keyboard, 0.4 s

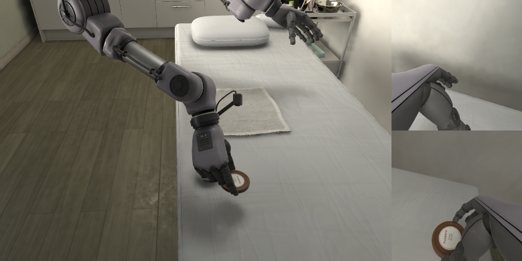R 80 518 512, 39 92 -4, -12 1 -99, 47, tips 14 -1 124, 23 78 125, 5 45 63, -12 42 56, -28 40 51. L 370 376 1039, 36 66 -66, -87 -2 -49, 96, tips 15 12 123, 26 -105 124, 5 -106 125, -16 -106 122, -40 -102 103. Base. Camera 603, 0 59 81, 100 0 0

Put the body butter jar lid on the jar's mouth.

R> a39 r11 w59 q3 x15 thumb 3 0 0 index 0 -1 0 ring 0 1 -1 little 0 1 0
